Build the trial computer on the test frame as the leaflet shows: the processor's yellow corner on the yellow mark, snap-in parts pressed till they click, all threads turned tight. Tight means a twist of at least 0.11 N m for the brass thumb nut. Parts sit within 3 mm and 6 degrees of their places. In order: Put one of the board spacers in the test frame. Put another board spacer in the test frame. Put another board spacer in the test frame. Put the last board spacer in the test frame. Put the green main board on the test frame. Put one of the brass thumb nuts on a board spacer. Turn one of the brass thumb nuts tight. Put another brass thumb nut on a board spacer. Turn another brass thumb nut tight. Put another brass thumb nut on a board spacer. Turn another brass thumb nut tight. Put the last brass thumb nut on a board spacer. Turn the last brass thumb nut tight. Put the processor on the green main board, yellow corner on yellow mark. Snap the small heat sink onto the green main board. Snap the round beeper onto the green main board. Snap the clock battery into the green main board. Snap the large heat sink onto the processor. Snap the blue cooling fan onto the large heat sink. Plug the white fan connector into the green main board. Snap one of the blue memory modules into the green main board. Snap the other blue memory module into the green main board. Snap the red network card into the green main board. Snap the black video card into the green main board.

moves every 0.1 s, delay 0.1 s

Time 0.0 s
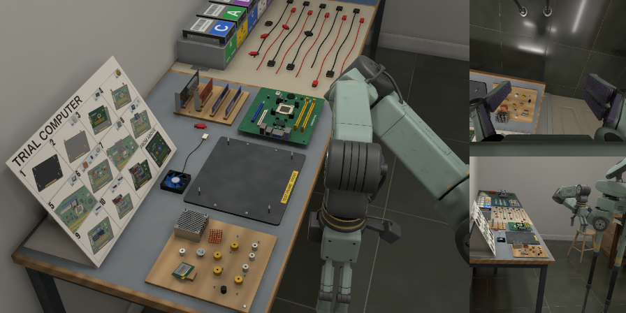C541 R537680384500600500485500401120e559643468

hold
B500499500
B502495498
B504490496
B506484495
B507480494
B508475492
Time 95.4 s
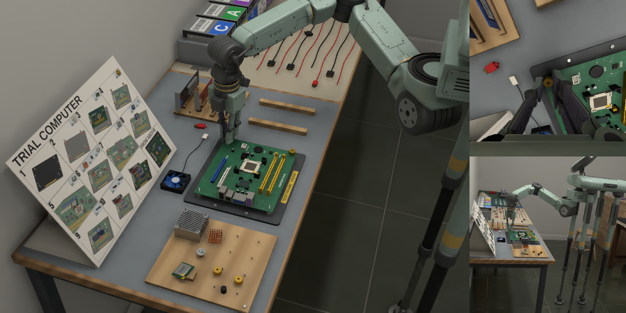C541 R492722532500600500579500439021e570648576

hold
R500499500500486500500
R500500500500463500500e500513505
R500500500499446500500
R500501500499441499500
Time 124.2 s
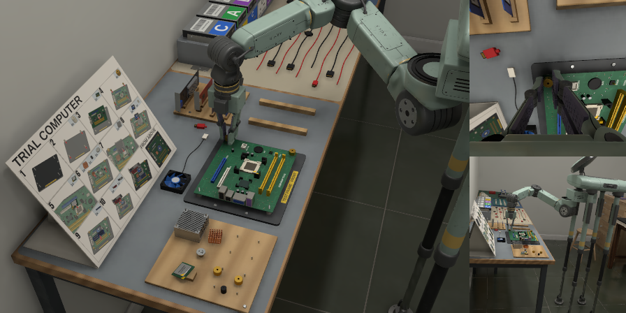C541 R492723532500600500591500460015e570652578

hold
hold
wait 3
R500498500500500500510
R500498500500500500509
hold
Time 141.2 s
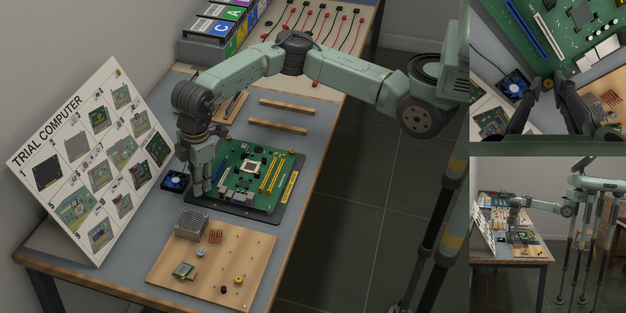C541 R475722485500600500559500419023e534673552

R500500500500501500478
hold
hold
hold
hold
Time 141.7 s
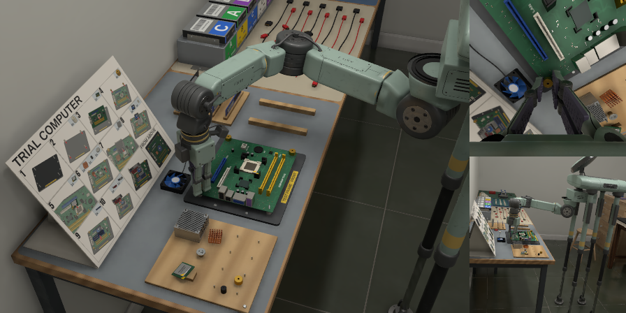C541 R475722484500600500559500419016e534673552

hold
hold
hold
R500500500500504500500
R500500500500524500500e499502499
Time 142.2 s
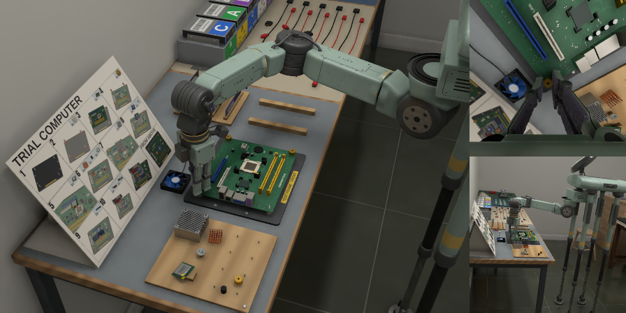C541 R475722484500600500557500418015e534673552

R500500500500546500500
R500500500500557500500
R500500500500560500500
R500500500500562500500
R500500500501560500500
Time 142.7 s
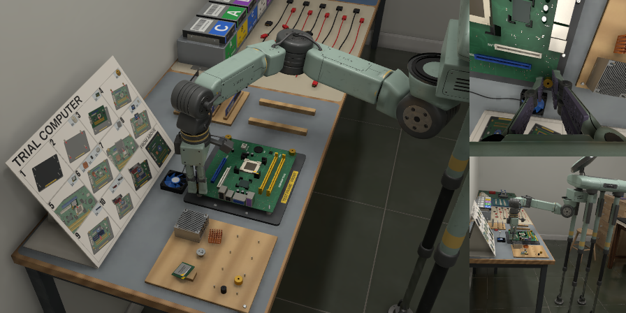C541 R475722484500600500463500407015e534672553

R500500500501559500500e499498498
R500500500500560500500
R500500500500562500500
R500500500501561500500
R500500499501559500500
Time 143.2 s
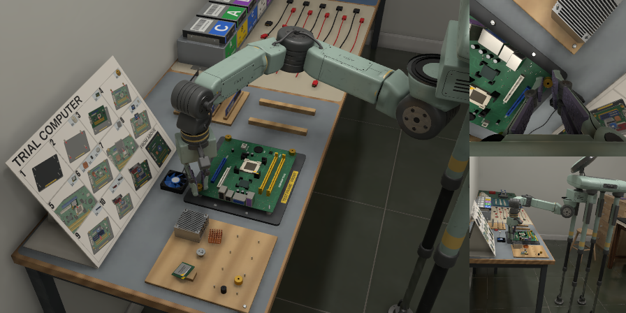C541 R475722484500600500401500489015e534670552

R500500499500561500500
R500500500500560500500e500497500
R500500500500561500500
R500500500501560500500
R500500499501560500500
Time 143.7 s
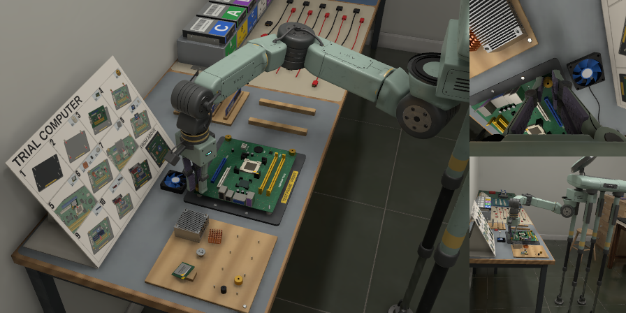C541 R475722484500600499445501584015e535667552

R500500500501560500500
R499500500501560501500e500496499
R499500500501561501500
R499500500501560500500
R500500500500560500500
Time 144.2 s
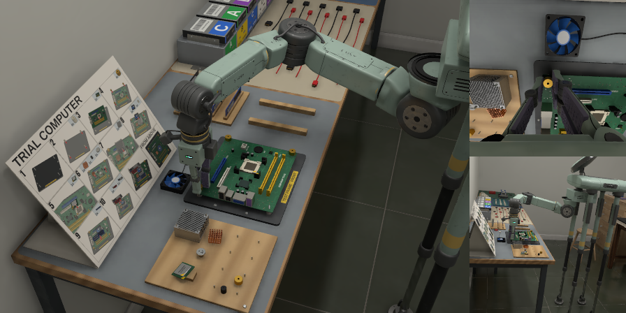C541 R475722484500600500549500587015e535664552

R500500500500561500500
R500500500501561500500
R500500500501561500500
R500500500501560500500
R500500500500557500500
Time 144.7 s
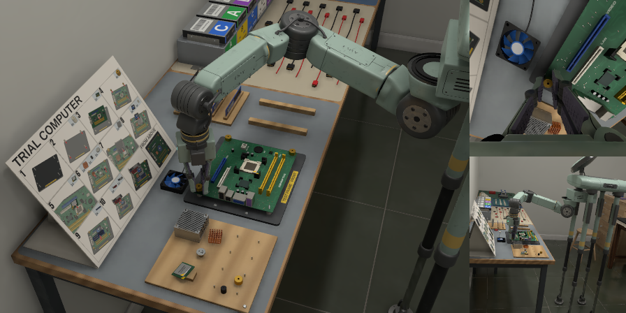C541 R475722484500600500600500495015e536659552

R500500500500536500500
hold
hold
hold
R500500500500500500510
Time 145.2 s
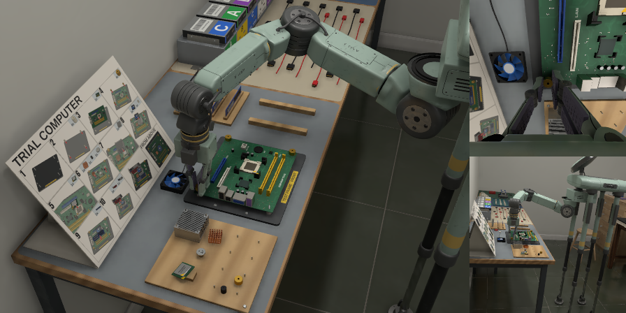C541 R475722484500600500593500464015e536657551

R500500500500500500508
hold
hold
R500500500500487500500
R500500500500464500500e498509501
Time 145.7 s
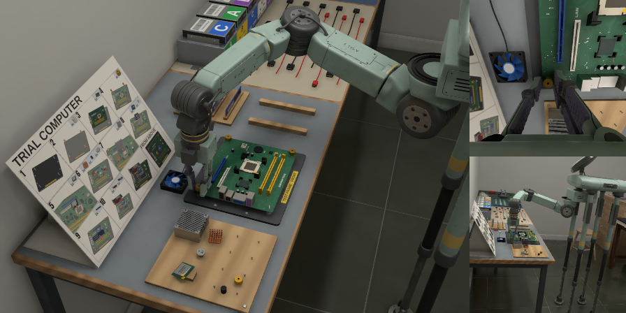C541 R475722484500600500596500471023e536657551

R500500500500447500500
R499500500500441500500
R500500500500440500500
R500500499500440500500
R500500500500440500500
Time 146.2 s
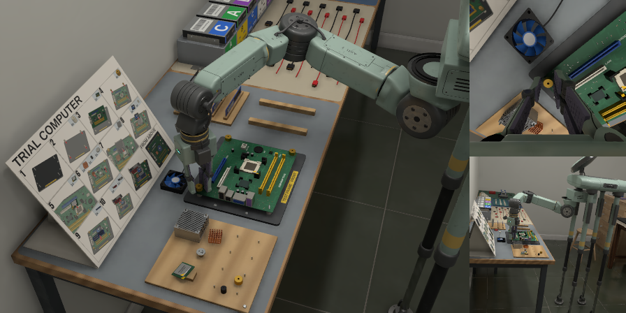C541 R475722484500600500574500568023e535662552

R500500500500440500500
R500500500500439500500
R501500500500439500500
R501500500500441500500e499510501
R500500500500440500500
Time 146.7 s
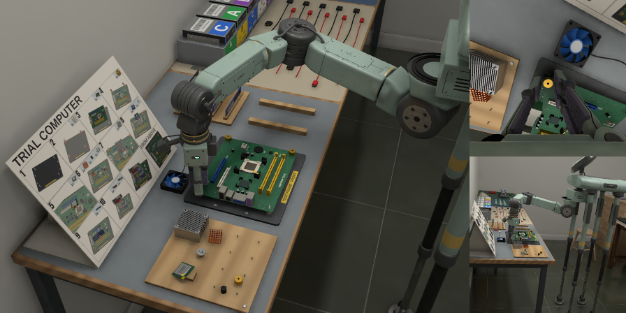C541 R475722484500600500474500597023e535666552

R500501500500439500500
R500500500500439499500
R501500500500441499500
R500500500500440500500
R500500500500439500500
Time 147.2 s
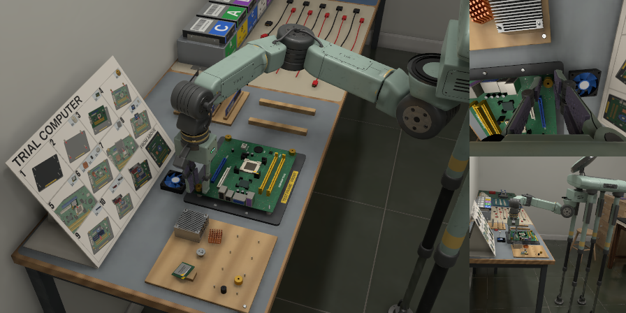C541 R476722484500600500402500521023e534669552

R500500501500439500500
R500500500500440500500
R500500500500439499500
R500500500500440499500
R499500500500440500500
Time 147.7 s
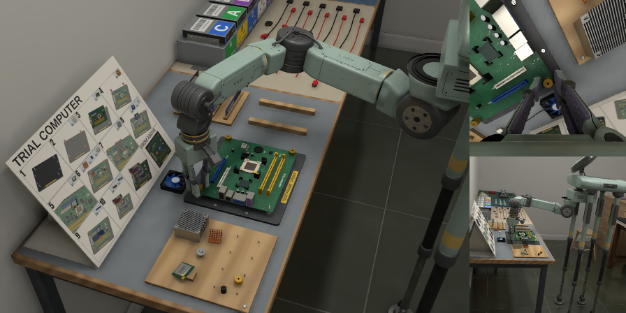C541 R475722484500600500438500422023e534671552

R499500501500441500500e499508500
R500500500500439500500
R500501500500439500500
R500500500500440500500
R500499500500453500500
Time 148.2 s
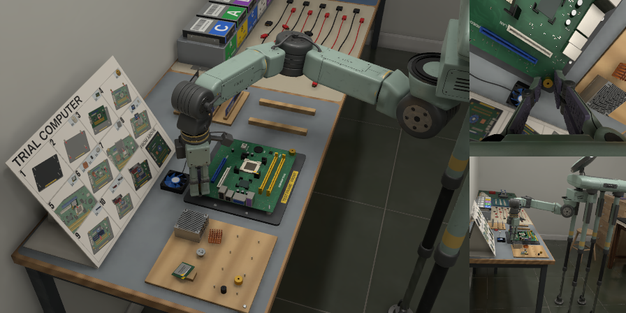C541 R475722484500600500541500409023e534673552

R500500500500477500500
hold
hold
R500500500500500500500
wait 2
R500500500500500500477
hold
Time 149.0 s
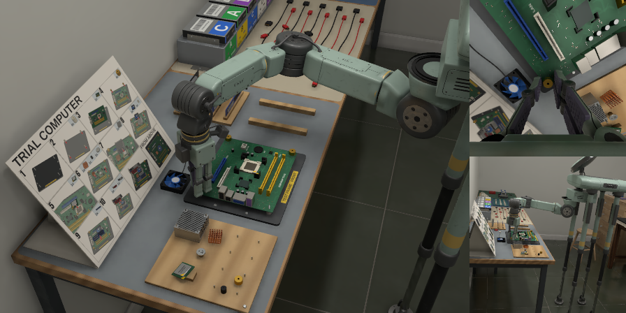C541 R475723484500600500559500419023e534674552

hold
hold
hold
hold
hold
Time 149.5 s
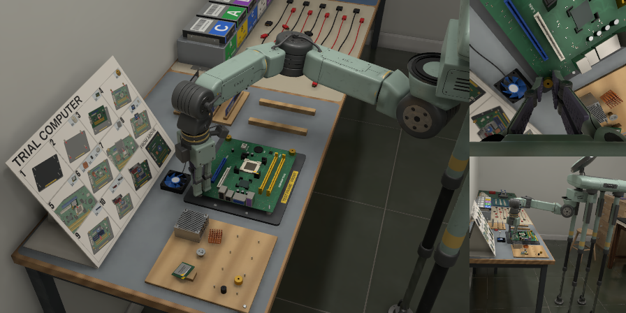C541 R475723484500600500559500419016e534674552

hold
R500500500500513500500
R500500500500537500500
R500500500500554500500
R500500500500559500500
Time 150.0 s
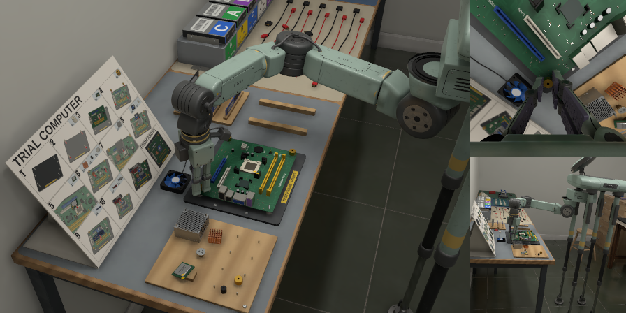C541 R475723484500600500528500404015e534673552

R500500500500560500500
R500500500500560500500e500500500
R500500500500560500500
R500500500500561500500
R500500500500560500500
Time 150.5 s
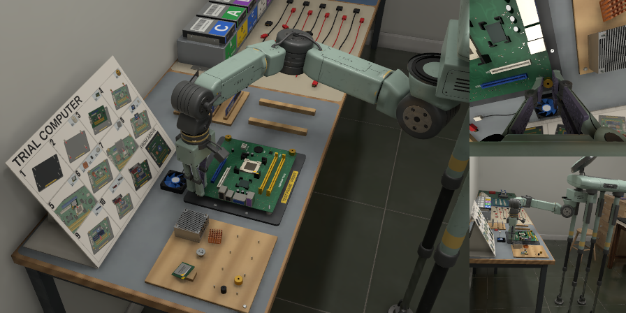C541 R476723484500600500427500431015e534671552

R500500500500560500500
R500500500501560500500
R500500500501561500500
R500500500500560500500e500499500
R500500500500560501500
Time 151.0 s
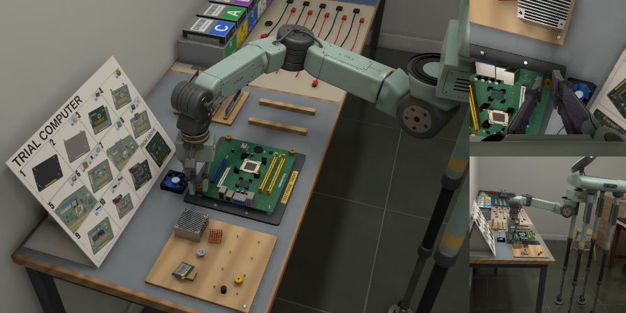C541 R475723484500600500406501534015e534669553

R500500500501559500500
R500500500501561500500
R500500500501560500500
R500500500500561500500
R500500500501560500500
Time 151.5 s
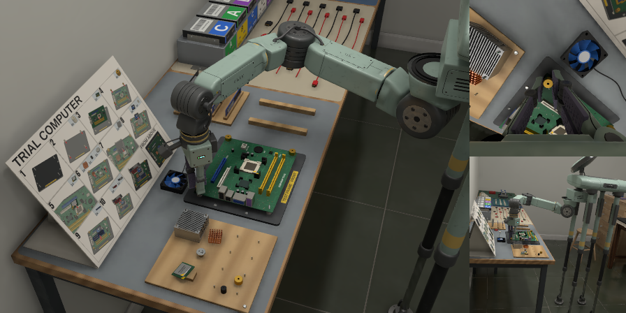C541 R475723484500600499486501599015e535666552

R500500500501560500500
R500500500501560500500e501496500
R500499500501560500500
R500499500501560500500
R500500500500561500500
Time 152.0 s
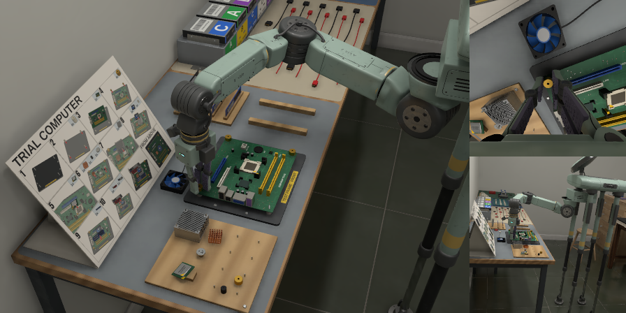C541 R475723484500600500582500557015e535662552

R500500500500560500500
R500499500500561500500
R500499500500547500500
R500499500500523500500
hold
